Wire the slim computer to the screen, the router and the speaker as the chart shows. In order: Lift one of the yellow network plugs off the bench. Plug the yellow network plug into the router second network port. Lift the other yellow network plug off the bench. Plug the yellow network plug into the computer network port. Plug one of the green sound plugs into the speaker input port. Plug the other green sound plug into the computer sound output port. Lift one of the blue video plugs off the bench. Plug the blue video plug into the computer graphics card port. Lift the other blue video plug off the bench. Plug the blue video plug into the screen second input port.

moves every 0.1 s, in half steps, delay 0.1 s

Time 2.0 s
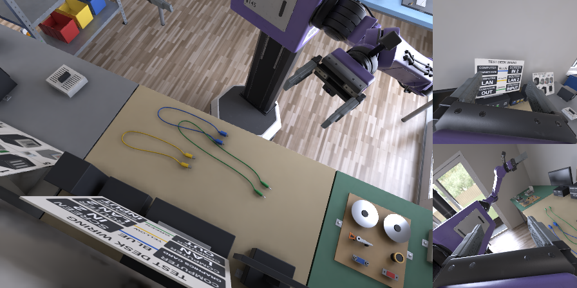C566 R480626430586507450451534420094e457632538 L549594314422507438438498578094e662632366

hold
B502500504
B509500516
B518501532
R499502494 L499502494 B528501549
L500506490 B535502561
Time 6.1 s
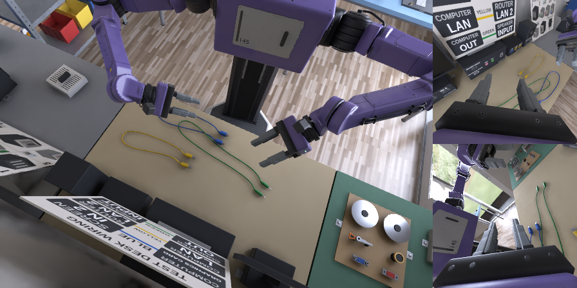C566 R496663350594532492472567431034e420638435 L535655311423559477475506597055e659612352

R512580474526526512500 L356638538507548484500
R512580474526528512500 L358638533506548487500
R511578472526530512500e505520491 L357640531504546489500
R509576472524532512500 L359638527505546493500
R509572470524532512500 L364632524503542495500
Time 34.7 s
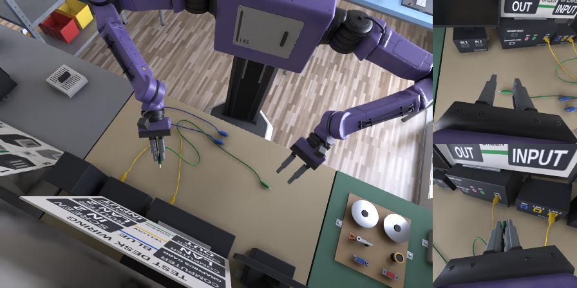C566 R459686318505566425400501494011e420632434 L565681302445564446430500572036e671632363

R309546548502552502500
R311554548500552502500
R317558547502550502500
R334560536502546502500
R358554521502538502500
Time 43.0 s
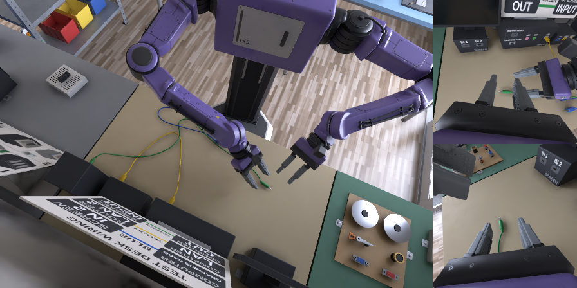C566 R556703304558565451435501424056e458644376 L565681302445564446430500572036e671631363

hold
hold
hold
hold
R500516500500500500476
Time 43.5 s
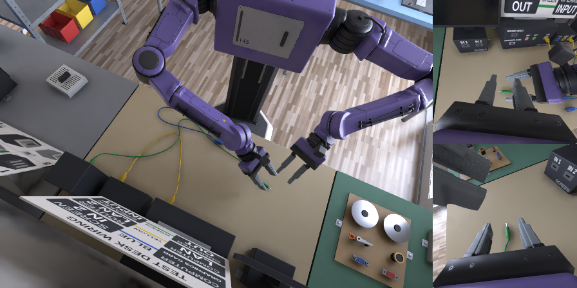C566 R559703304560564452438500422056e459644375 L565681302445564446430500572036e671631364

R500532498
R500548500
R500552498
R500548500
R500538500
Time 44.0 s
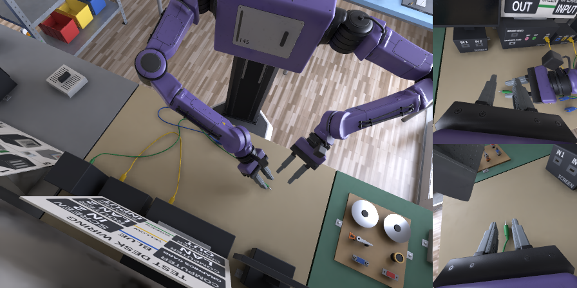C566 R560708304560564452438500422032e461647375 L565681302445564446430500572036e671631364

hold
hold
hold
R500502500
hold
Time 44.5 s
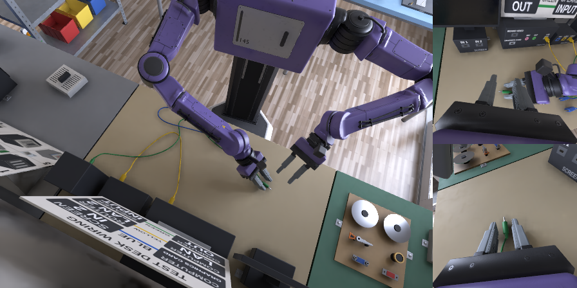C566 R560713304560564452438500422032e462649375 L565681302445564446430500572036e671631364

hold
R500500500500500500469
hold
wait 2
R500494500
R498468500500502500500
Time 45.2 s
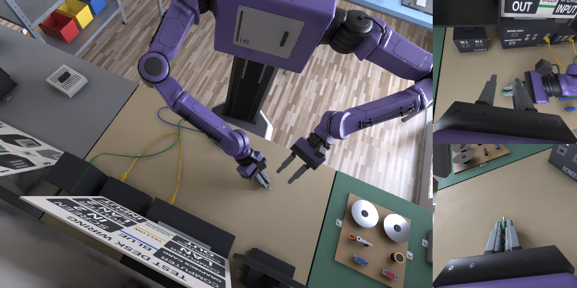C566 R560713304560564452438500422011e462650375 L565681302445564446430500572036e671631364

R492438499500506500500
R464412490502522502500
R429400480505542503500
R391406471509564505500
R363418463509580506500
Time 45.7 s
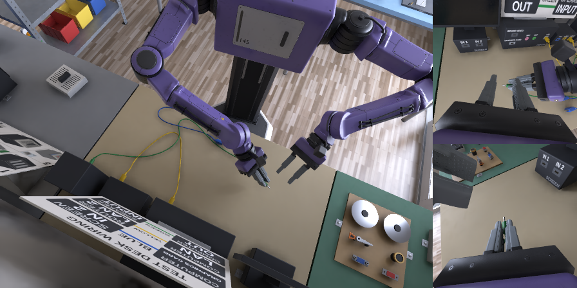C566 R554701302554565446429500430011e458645376 L565681302445564446430500572036e671631364

R347436460507592505500
R341454461505596505500
R339474464503600504500
R339492466500600502500
R342512469496600501500e500500500
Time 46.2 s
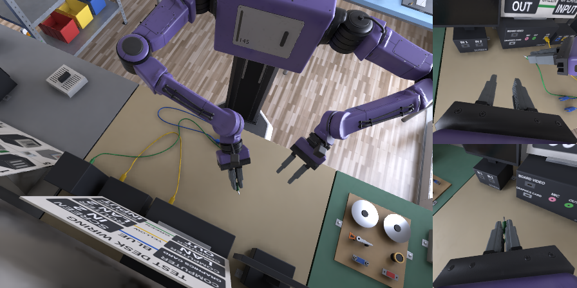C566 R524691295511569429401501485011e449637380 L565681302445564446430500572036e671631364

R346528470492598501500
R361538470491586504500
R383542468491572504500
R414538462494548503500
R440530458496528503500
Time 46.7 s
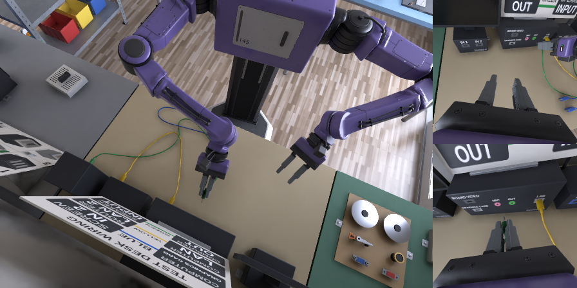C566 R501696289475566429406501534011e451639379 L565681302445564446430500572036e671631364

R462524460
R476516466
R486510478
R494504487
hold
